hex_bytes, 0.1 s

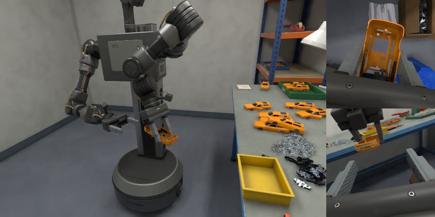R -167 357 722, 77 -3 -64, -64 0 -77, 84. L -16 362 638, 31 90 -31, -68 -2 -74, 55. Camera 424, -2 36 93, 100 5 0

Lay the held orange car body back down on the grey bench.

8008017FF7FF8008003CF8BB7328457B781B84C972
